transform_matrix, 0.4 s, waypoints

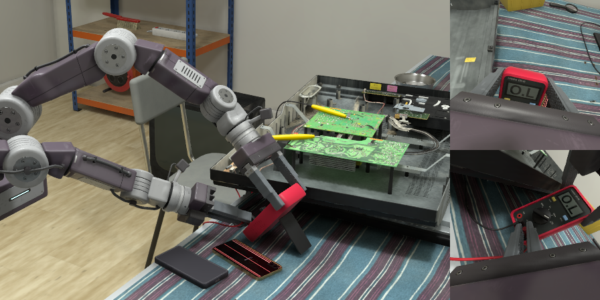R 564 384 49, 71 60 -37, 60 -25 76, 9. L 668 397 130, 75 -7 -66, -9 -100 0, 82. Camera 1307 -957 866, -47 79 -39, 86 52 1
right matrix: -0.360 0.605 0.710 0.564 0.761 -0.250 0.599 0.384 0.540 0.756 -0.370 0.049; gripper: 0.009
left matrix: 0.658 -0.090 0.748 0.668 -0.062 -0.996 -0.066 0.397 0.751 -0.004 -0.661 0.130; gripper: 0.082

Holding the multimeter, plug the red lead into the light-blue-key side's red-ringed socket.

right matrix: -0.348 0.613 0.709 0.557 0.767 -0.248 0.591 0.383 0.538 0.750 -0.384 0.052; gripper: 0.000
left matrix: 0.663 -0.083 0.744 0.668 -0.055 -0.997 -0.062 0.395 0.746 0.000 -0.666 0.126; gripper: 0.072
